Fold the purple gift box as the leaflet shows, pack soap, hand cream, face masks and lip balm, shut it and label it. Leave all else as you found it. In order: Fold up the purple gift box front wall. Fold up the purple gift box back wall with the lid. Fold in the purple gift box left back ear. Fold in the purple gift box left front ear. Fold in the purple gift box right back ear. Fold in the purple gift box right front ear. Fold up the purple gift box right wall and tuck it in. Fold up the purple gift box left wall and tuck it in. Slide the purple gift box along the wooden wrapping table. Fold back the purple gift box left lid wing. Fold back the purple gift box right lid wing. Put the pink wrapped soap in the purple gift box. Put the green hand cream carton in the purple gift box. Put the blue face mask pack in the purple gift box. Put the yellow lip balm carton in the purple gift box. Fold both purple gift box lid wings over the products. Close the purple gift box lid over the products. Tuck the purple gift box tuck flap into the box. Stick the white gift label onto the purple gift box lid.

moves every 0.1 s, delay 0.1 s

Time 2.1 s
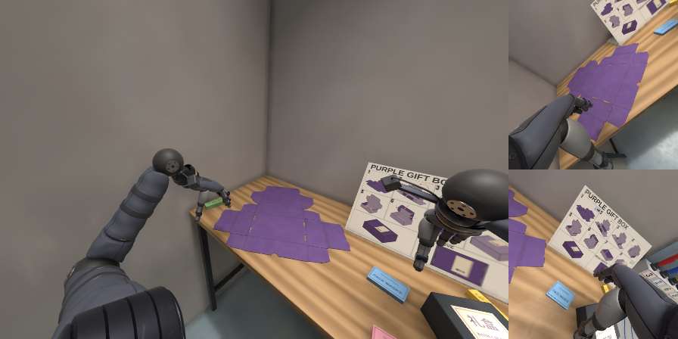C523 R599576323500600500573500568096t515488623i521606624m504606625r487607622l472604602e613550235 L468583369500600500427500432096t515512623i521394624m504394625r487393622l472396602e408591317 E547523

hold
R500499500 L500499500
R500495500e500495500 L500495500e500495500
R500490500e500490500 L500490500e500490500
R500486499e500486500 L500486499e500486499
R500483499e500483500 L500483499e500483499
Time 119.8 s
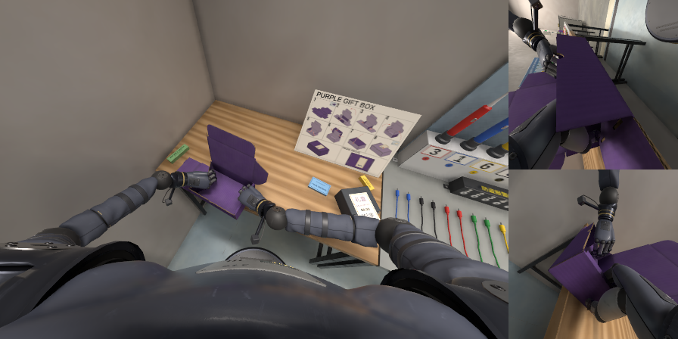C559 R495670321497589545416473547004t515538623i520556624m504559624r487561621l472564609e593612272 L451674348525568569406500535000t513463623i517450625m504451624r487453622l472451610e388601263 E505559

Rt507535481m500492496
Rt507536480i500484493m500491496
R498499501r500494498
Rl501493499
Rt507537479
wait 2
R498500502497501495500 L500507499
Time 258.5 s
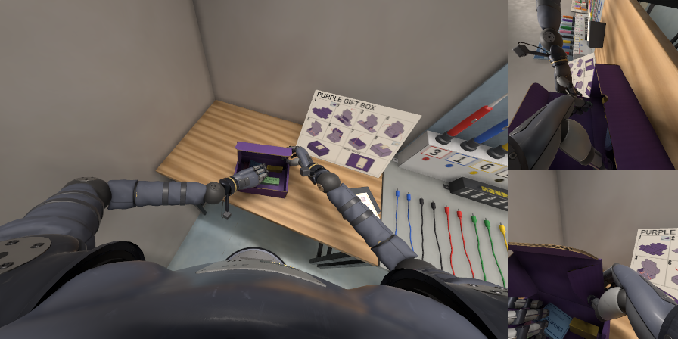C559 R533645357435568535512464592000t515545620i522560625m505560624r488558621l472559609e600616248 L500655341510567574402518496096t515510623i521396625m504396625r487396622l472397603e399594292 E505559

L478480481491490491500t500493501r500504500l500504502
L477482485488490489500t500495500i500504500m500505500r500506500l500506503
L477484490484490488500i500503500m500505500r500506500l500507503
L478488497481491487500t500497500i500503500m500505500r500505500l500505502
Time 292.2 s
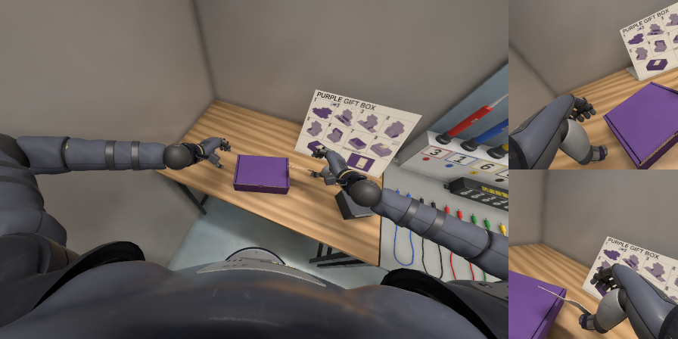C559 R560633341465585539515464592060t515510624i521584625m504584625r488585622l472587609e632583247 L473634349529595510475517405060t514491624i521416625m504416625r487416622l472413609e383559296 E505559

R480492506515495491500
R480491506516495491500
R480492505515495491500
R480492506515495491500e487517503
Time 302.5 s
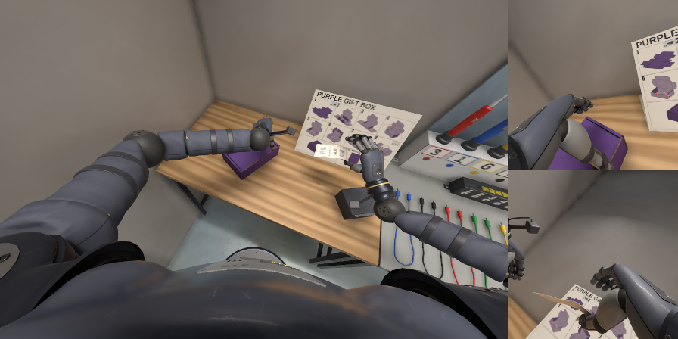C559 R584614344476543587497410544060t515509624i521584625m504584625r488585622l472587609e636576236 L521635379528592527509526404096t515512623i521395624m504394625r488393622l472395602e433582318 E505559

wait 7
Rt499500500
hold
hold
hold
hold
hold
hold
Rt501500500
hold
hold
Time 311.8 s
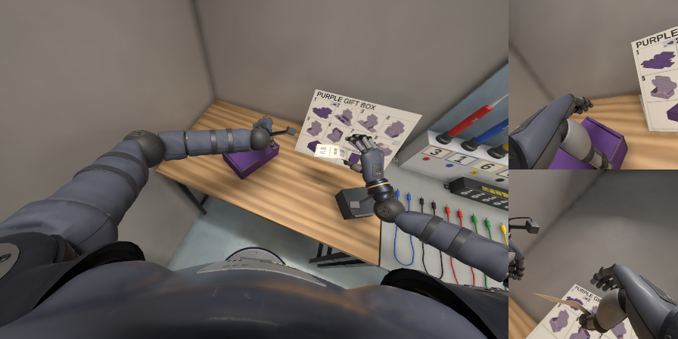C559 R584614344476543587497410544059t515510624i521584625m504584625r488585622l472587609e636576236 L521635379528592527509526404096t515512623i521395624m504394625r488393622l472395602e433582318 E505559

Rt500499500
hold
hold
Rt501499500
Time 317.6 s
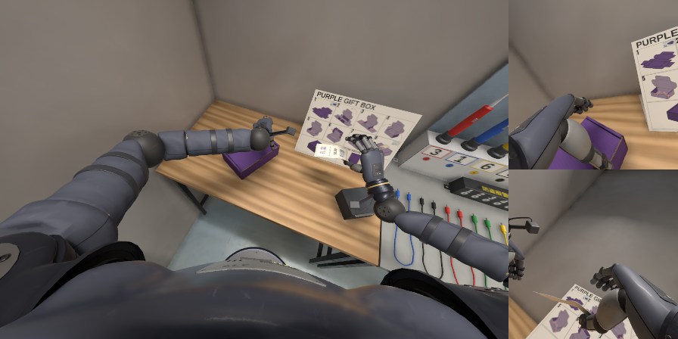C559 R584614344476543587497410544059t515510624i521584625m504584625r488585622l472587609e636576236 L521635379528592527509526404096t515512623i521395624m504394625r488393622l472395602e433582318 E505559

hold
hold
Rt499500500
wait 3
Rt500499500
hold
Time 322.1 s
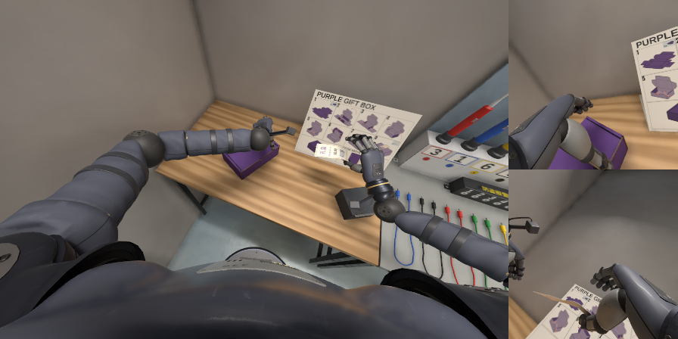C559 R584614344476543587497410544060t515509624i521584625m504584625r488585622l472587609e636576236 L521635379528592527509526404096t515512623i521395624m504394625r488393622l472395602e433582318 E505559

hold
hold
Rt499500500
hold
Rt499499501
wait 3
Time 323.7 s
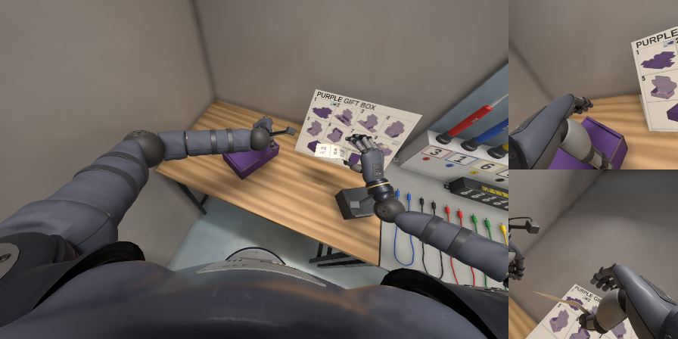C559 R584614344476543587497410544059t515510624i521584625m504584625r488585622l472587609e636576236 L521635379528592527509526404096t515512623i521395624m504394625r488393622l472395602e433582318 E505559

hold
hold
hold
hold
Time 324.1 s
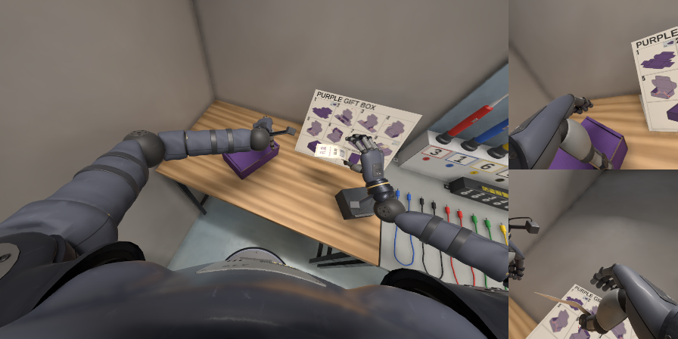C559 R584614344476543587497410544060t515509624i521584625m504584625r488585622l472587609e636576236 L521635379528592527509526404096t515512623i521395624m504394625r488393622l472395602e433582318 E505559

hold
hold
hold
Rt500500501
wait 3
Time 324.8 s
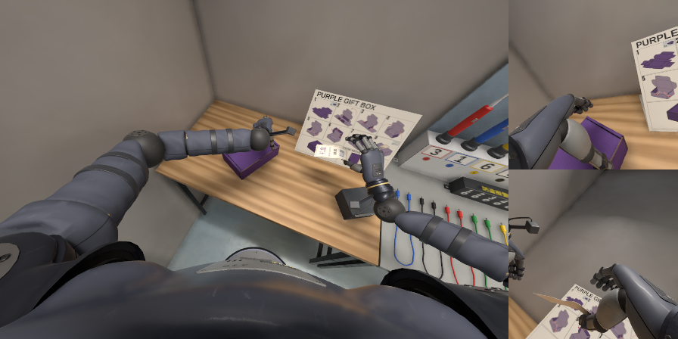C559 R584614344476543587497410544060t515509625i521584625m504584625r488585622l472587609e636576236 L521635379528592527509526404096t515512623i521395624m504394625r488393622l472395602e433582318 E505559

hold
hold
hold
Rt500500499
hold
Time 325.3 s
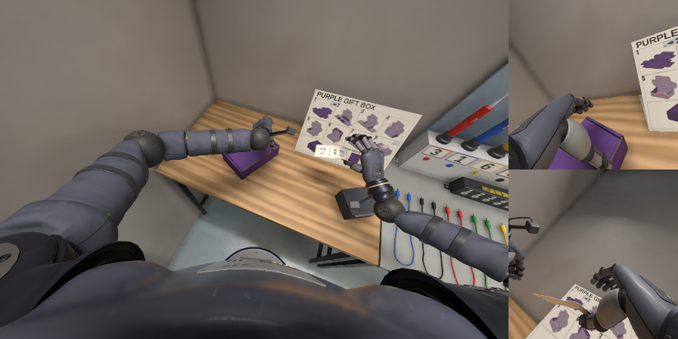C559 R584614344476543587497410544060t515509625i521584625m504584625r488585622l472587609e636576236 L521635379528592527509526404096t515512623i521395624m504394625r488393622l472395602e433582318 E505559

hold
hold
hold
hold
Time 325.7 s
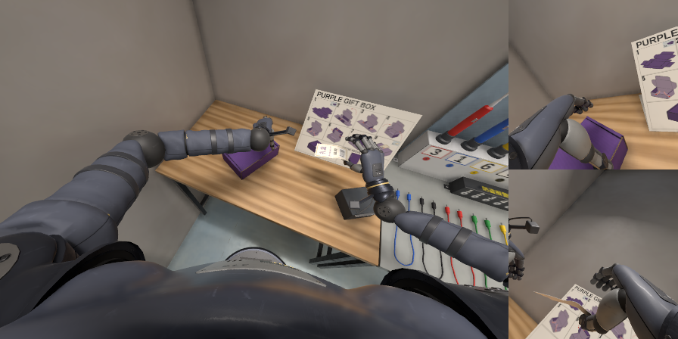C559 R584614344476543587497410544060t515509624i521584625m504584625r488585622l472587609e636576236 L521635379528592527509526404096t515512623i521395624m504394625r488393622l472395602e433582318 E505559

hold
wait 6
Rt500500501
hold
hold
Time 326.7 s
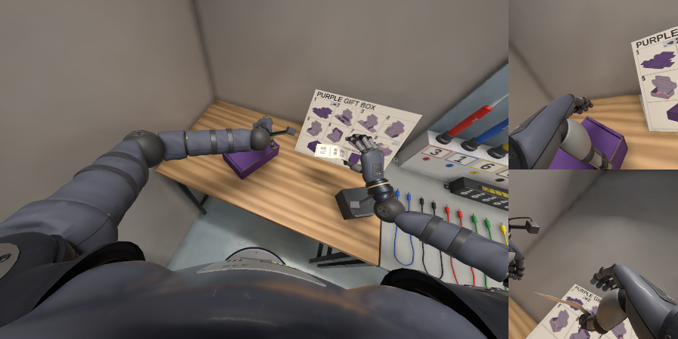C559 R584614344476543587497410544060t515509624i521584625m504584625r488585622l472587609e636576236 L521635379528592527509526404096t515512623i521395624m504394625r488393622l472395602e433582318 E505559

hold
hold
hold
hold
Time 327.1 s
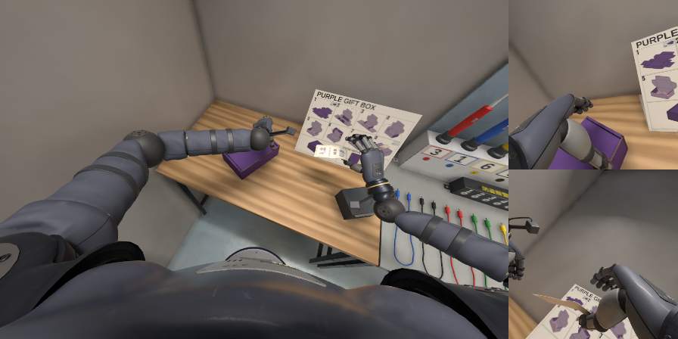C559 R584614344476543587497410544060t515509625i521584625m504584625r488585622l472587609e636576236 L521635379528592527509526404096t515512623i521395624m504394625r488393622l472395602e433582318 E505559

Rt500500499
hold
hold
hold
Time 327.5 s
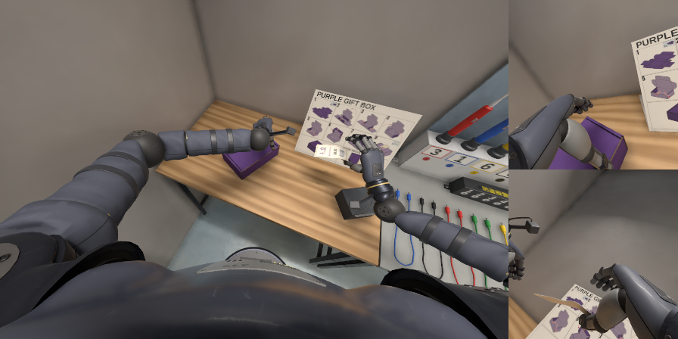C559 R584614344476543587497410544060t515509624i521584625m504584625r488585622l472587609e636576236 L521635379528592527509526404096t515512623i521395624m504394625r488393622l472395602e433582318 E505559

hold
hold
hold
hold
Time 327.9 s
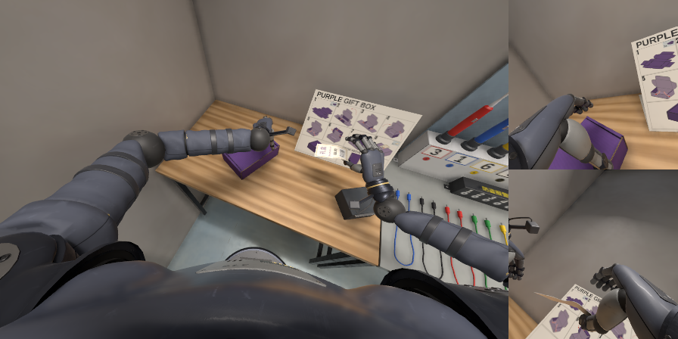C559 R584614344476543587497410544060t515509624i521584625m504584625r488585622l472587609e636576236 L521635379528592527509526404096t515512623i521395624m504394625r488393622l472395602e433582318 E505559

hold
L489497502498506501500t500494502i500504501r500505500l500503502
L478494503495511502500t500491501i500508501m500504500r500504500
L473492504494514502500t500492501m500505500r500504500l500503502
L473492504494514502500t500495500i500506500m500508500r500507500l500506503
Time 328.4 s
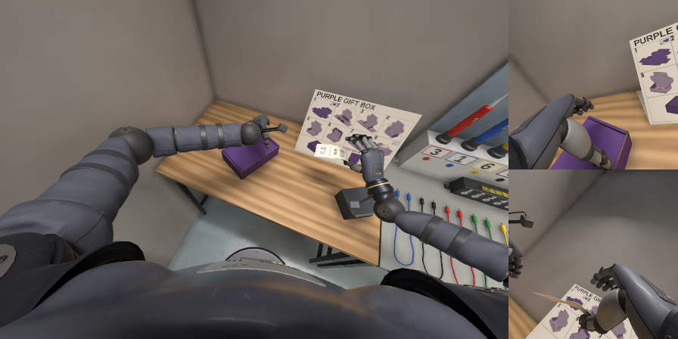C559 R583614344476543587497410544060t515509624i521584625m504584625r488585622l472587609e636576236 L515633380529594520498521402091t515505625i521401625m504396625r488397622l472398604e427579318 E505559

L475492503494514503500t500496500i500505500m500511500r500510500e476474501
R499500501t501500501 L476493503494514503500t500495500i500505500m500508500r500511500l500506503e478471501
R487503506500503499500 L476492504494514502500t500495500i500505500m500505500r500504500l501508503
R473505511500505497500 L475493504494514502500t500492500i500509500m500508500r500507500l501509503
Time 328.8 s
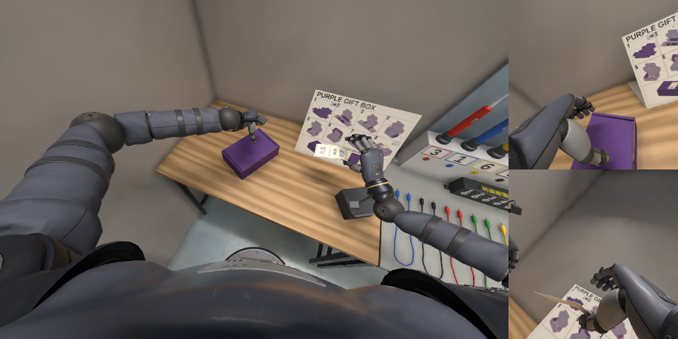C559 R583614345477543587497410544060t515509625i521584625m504584625r488585622l472587609e636577236 L504630381528596505476512404077t515499624i521408625m504407625r488409622l472405607e416568318 E505559

R466506514500505496500 L474493504494513503500t500490500i500506500m500510500r500504500l500509502
R465506514499505496500t500501500 L474494504495512503500i500508500r500507500l500506500
R466506513499506496500 L477495503496511501500t500490500m500505500r500510500l500504500
R467507513500506496500t499500499 L480498502496508501500t500494500i500509500m500508500r500512500l500507500
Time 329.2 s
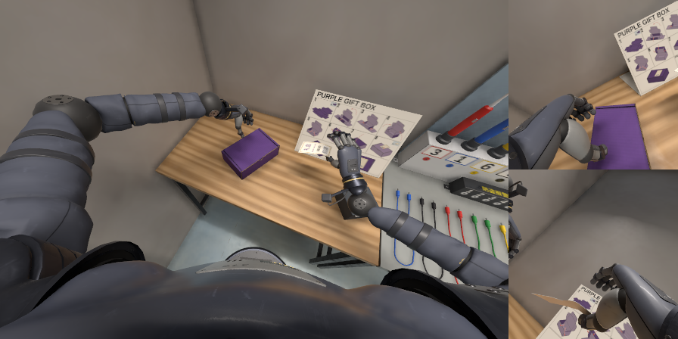C559 R569617351486545588496411545060t516509625i521584625m504584625r488585622l472587609e628591239 L493627382524597493457504410057t515489624i521417625m504417625r488415622l473416609e410557318 E505559

R467507513500506496500e473529517 L483500501497506501500t500491500i500505500m500505500r500505500l500505500e494495497
R467506513500505496500 L485500501i500508500m500508500r500505500l500507500
R467506514500505496500 L486502502500502500500t500491500i500505500r500506500
R467507514499506496500 L487504501i500508500m500508500r500510500l500508500
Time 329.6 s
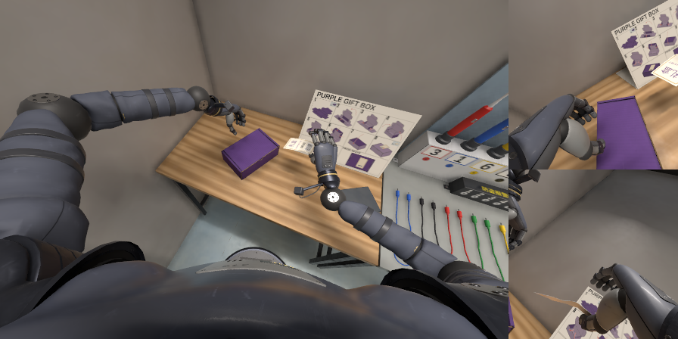C559 R554620357497545589494411545060t515509624i521584625m504584625r488585622l472587609e616605246 L485627383523597488451501413040t515480625i521426625m504425625r488425622l473423609e406555316 E505559

R467506513499506496500 L487504501499501501500t500500499i500502500m500502500r500506500
R467507513500505496500 L486504501t501491498i500506499m500504499r500505500l500506500
R467506514500505496500 L486504501500500500500t500498500i500503500m500504500r500504500
R467506514500506496500e464514519 L487504501t500498501i500504500m500505500r500506500l500505500
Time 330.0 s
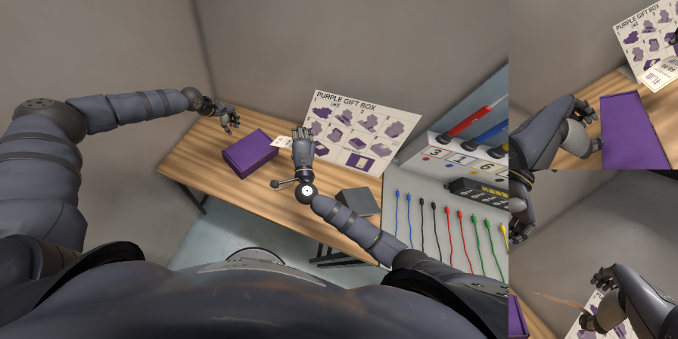C559 R540623363507546589493412546060t515509624i521584625m504584625r488585622l472587609e600615253 L479629383522597487450500414027t515473623i521432625m504430625r488434622l472431609e403557314 E505559

R467507513500506496500 L487504501t499499501i500503500m500504500r500506500l500505500
R467507513499505496500 L487504501t500496500i500504500m500505500r500506500l500505500
R467506513499505497500t500500501 L492502500t500495500i500504500m500505500r500506499l500506500
R468506514500505497500 Lt500495500i500504500m500505500r500506499l500506500
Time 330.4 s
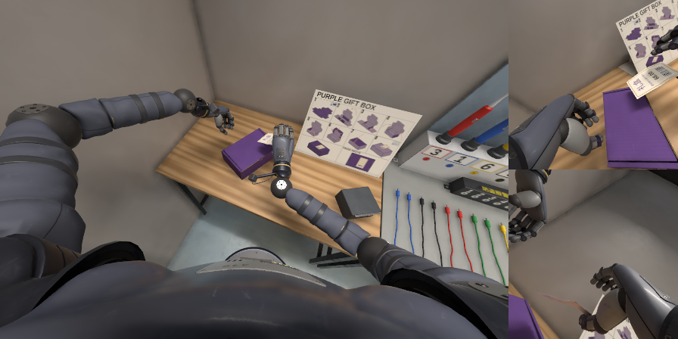C559 R525626369517546587491412548060t515509624i521584625m504584625r488585622l472587609e583620261 L473631384522597487450500414019t515470624i521436625m504436625r488441622l472437609e401558312 E505559

R467506514500505496500 Lt500496500i500504500m500505500r500506500l500506500
R467507514500506496500t500501500 Lt500495500i500504500m500505500l500506500
R467507514499506496500 Lt500495500i500504500m500505500r500503500l500505500
R469506512499505497500e464490521 Lt500495500i500505500m500505500
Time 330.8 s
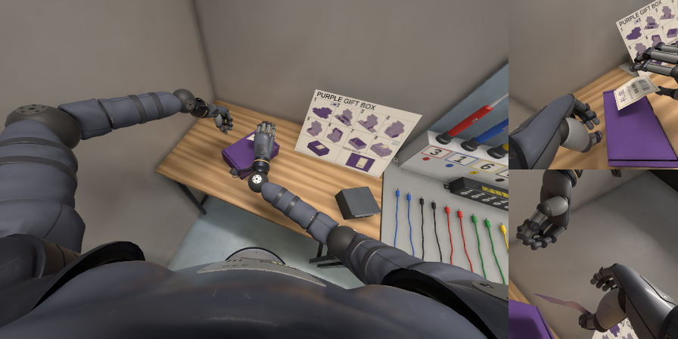C559 R511629375528544585491413548060t515509625i521584625m504584625r488585622l472587609e564621269 L473631384522597487450500414008t515465624i521441625m504443625r488447622l472445610e400558312 E505559

R481503507500503498500e481491516 Lt500495500i500505500m500505500
Lt500495500i500505500m500505500
Li500504500m500501500
Rt500499499 Lt502482493i499510497m500505498
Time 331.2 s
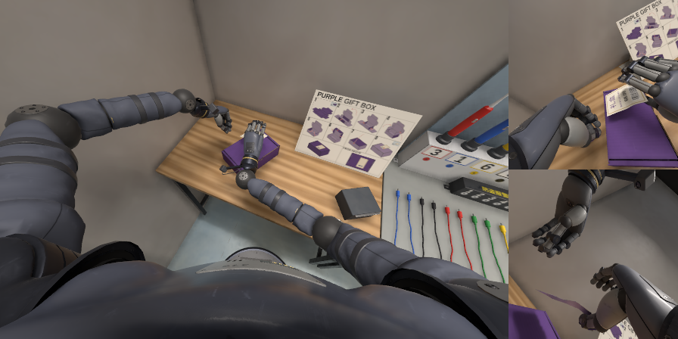C559 R505630378532544584490413549059t515510625i521584625m504584625r488585622l472587609e555618275 L473631383522597487450500414000t515459625i521447626m504449625r488448622l472447609e401558312 E505559

Lt504467483i498518492m501509495
Lt505464479i498520490m501511495
Lt504474486i498516492m501507496
Lt502485492i498511495m500505498
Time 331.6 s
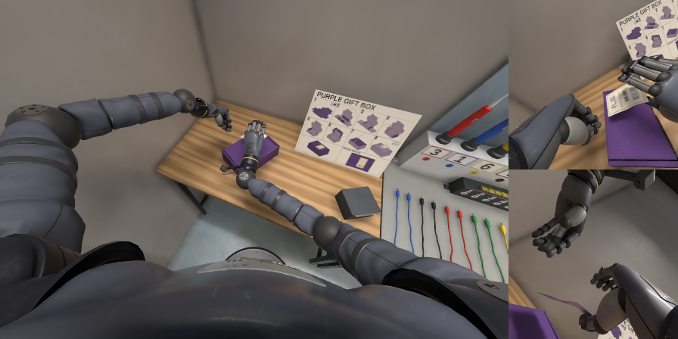C559 R505630378532544584490413549060t515509624i521584625m504584625r488585622l472587609e555618275 L473631384522597487450500414000t515452622i522447626m504451625r488448622l472447609e400558312 E505559

Lt501493496i500507497m499502499
R500502500 L503501500t500502499i500503499m499500500
R499510501t500500501e500497504 L512509504t500502500i500502500
R499518501e500495509 L523518508t500501500
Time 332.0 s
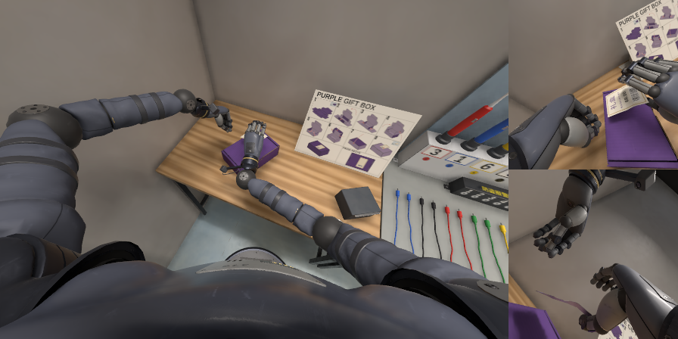C559 R505631378532544584490413549060t515509624i521584625m504584625r488585622l472587609e555618275 L474631384522597487450500414000t515455622i522447626m503451625r488448622l472447609e401559312 E505559

R501523501e499494510 L529521510
R501523501e497494509 L528520510
R501518500e497495507 L517511506
R501514498e498497504 L505503501
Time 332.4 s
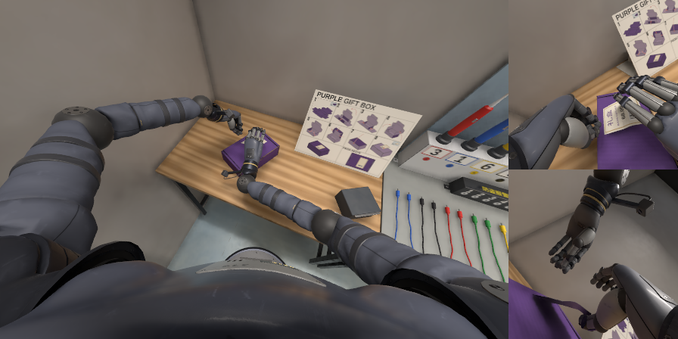C559 R504641378532544584490413549060t515509625i521584625m504584625r488585622l472587609e553616278 L486640387522597487449500414000t515456623i522447626m503451625r488448622l472447609e411564317 E505559

R500512497t501501500e499498502
R500511497e498498502
R501507499
hold
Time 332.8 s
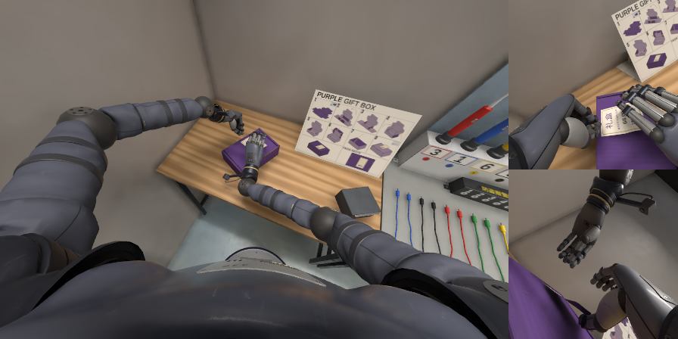C559 R505646377532544584490413549060t515509625i521584625m504584625r488585622l472587609e553615280 L486640388522597487450500414000t515456623i522447626m503451625r488448622l472447609e413565318 E505559

Rt500500499
Li499502499
Lt500498500
Rt499499500
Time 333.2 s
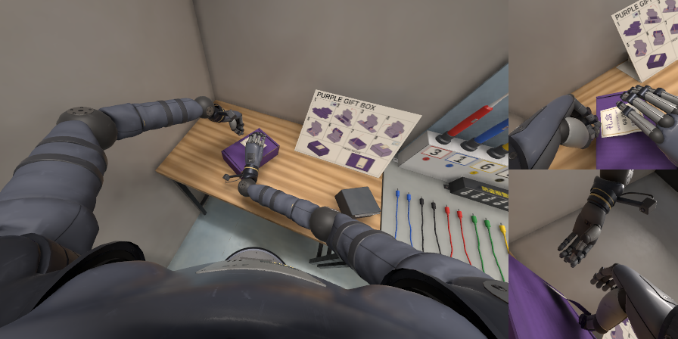C559 R505646377532544584490413549059t516510624i521584625m504584625r488585622l472587609e552615280 L486640388522597487450500414000t515456623i522447626m503451625r488448622l472447609e413565318 E505559

Li500502499
L502501500
R501500499 L509507501
Re504498503 L517514503
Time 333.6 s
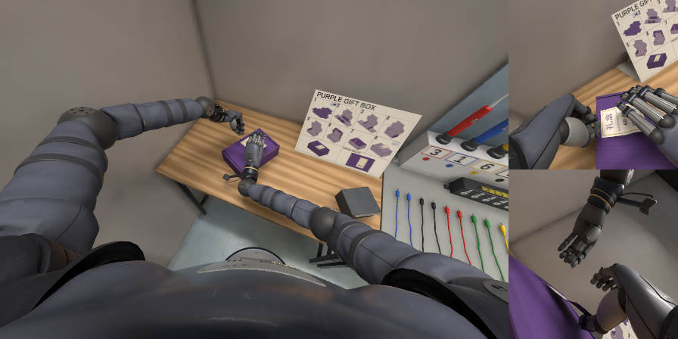C559 R505646377532544584490413549060t515509624i521584625m504584625r488585622l472587609e552615280 L487641388522597487450500414000t515456623i522447626m503450625r488448622l472447609e413565318 E505559

R501501498t500501500 L520517504
R502501499e504498503 L519518503
Re503498503 L513516502
L507513501
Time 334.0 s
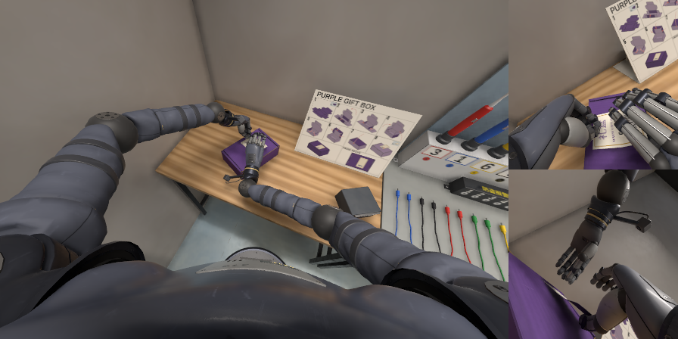C559 R506646377532544584490413549060t515509624i521584625m504584625r488585622l472587609e554614281 L495648389522597487449500414000t515456623i522447626m503450625r488448622l472447609e421569320 E505559

L502512500
Rt500500501 L500512500e506505500
L501513500
L501512500
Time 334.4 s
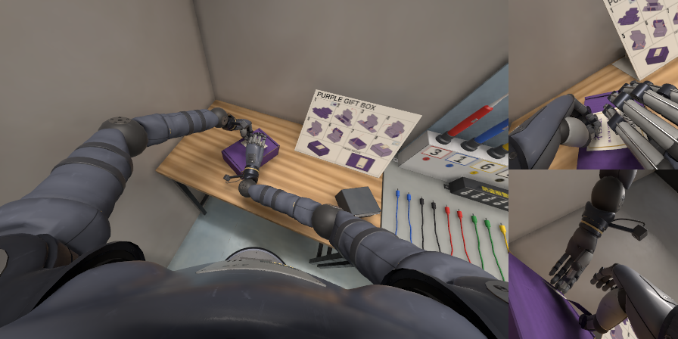C559 R506646377532544584490413549060t515509625i521584625m504584625r488585622l472587609e554614282 L496654390522597487450500414000t515456623i522447626m503450625r488448622l472447609e426573320 E505559

L499508499
R500500500 Lt500499499
hold
Rt500500499 L499507497
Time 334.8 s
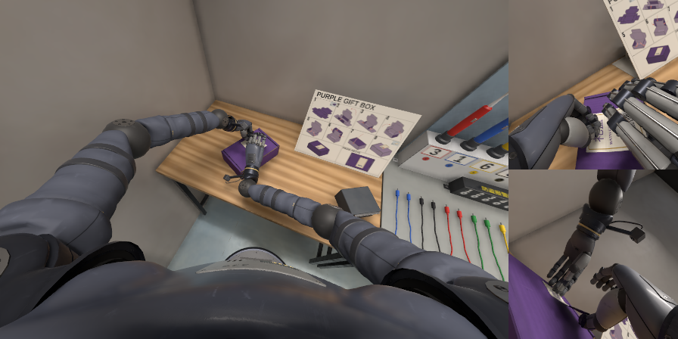C559 R506646377532544584490413549060t515509625i521584625m504584625r488585622l472587609e554614283 L496655391522597488450501414000t515456623i522447626m504452624r488451620l472447609e427574320 E505559

L502507494
L505507490
L507507487
L508507487
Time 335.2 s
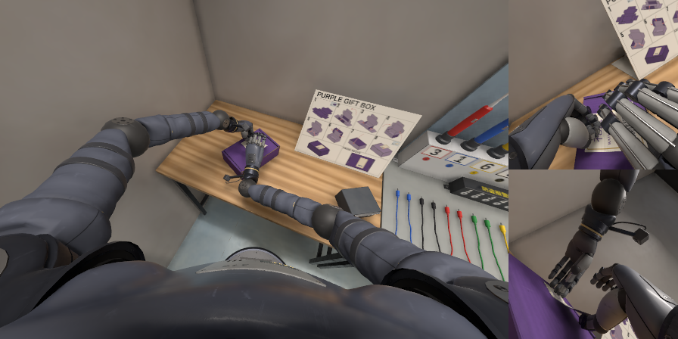C559 R506646377532544584490413549060t515510624i521584625m504584625r488585622l472587609e554614282 L498655389522597489450501414000t515456623i522447626m504452624r488451620l472447609e427573320 E505559

hold
L503507494
Lm500499501
hold
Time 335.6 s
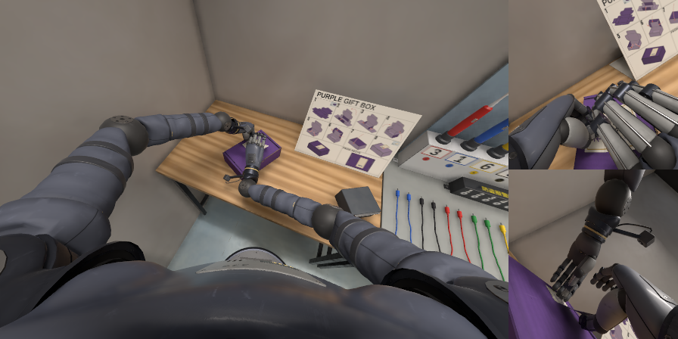C559 R506646377532544584490413549060t515509624i521584625m504584625r488585622l472587609e554614282 L499655387522597489450501414000t515456623i522447626m504452624r488451620l472447609e426572321 E505559

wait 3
R501500501
Li499503499
R501501501
R501501501
hold
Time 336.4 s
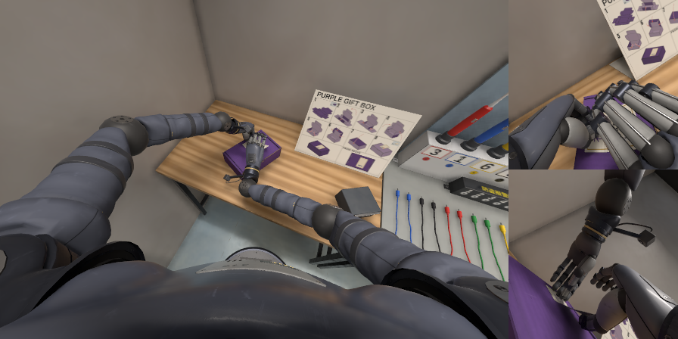C559 R506646377532544584490413549060t515509624i521584625m504584625r488585622l472587609e554614282 L499655387522597489450501414000t515457623i521447626m504452624r488451620l472447609e426572321 E505559

hold
R504500496 L500506496
R508500491 L500506498
R510501489 L500506498
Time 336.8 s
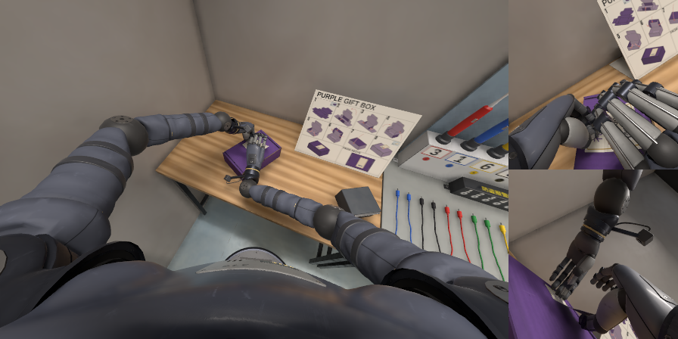C559 R507646376532544584490413549060t515509624i521584625m504584625r488585622l472587609e555614282 L499655387522597488450501414000t515457623i521447626m504452624r488451620l472447609e426572321 E505559

R510501490 Lr499498502
R510500489
R511500487
R512500486
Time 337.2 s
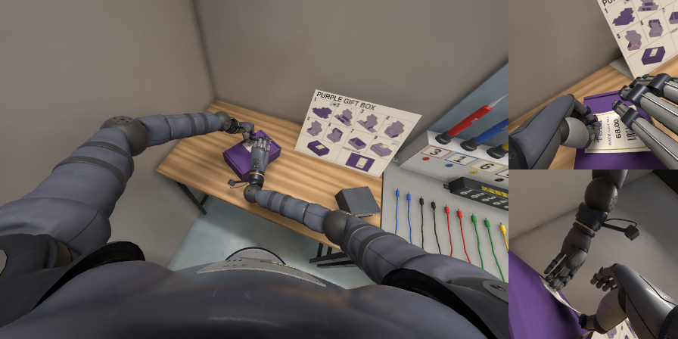C559 R511646370532544584490413549060t515509624i521584625m504584625r488585622l472587609e562616279 L499655387522597488450501414000t515457623i521447626m504452624r488452620l472447609e426573321 E505559

R511499487
R507500492
hold
hold
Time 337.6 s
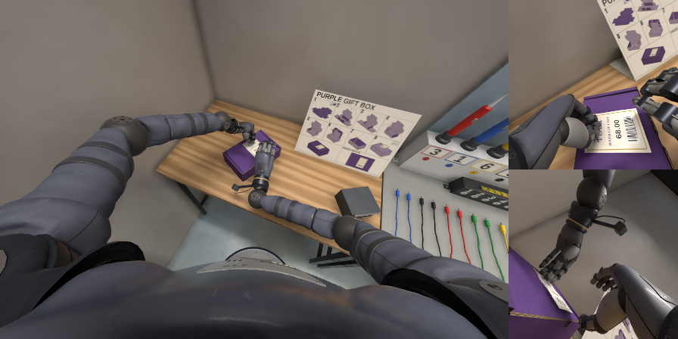C559 R515646366532544584490413549060t515509624i521584625m504584625r488585622l472587609e568618275 L499655387522597488450501414000t515457623i521447626m504452624r488452620l472447609e426573321 E505559

hold
hold
R500500501
R499500502
hold
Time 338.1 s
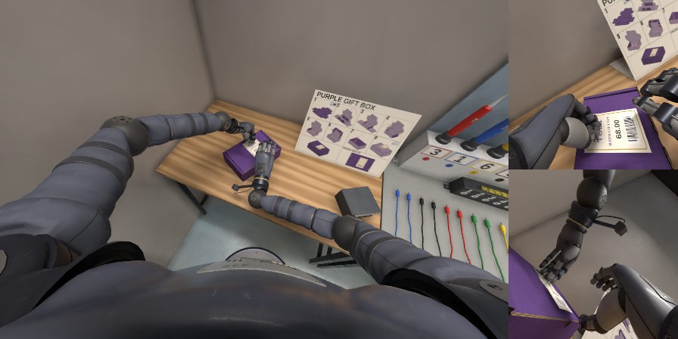C559 R515646366532544584490413549060t515509624i521584625m504584625r488585622l472587609e568618275 L499655387522597488450501414000t515457623i521447626m504452624r488452620l472447609e426573321 E505559

hold
Lm500498501
hold
R501501499499498501500t500505500i500495500m500496500r500496500l500496500 L499504497499499500500
R507504494497489504500t500506500i500497500m500499500r500495500l500495500 L498496497499494501500
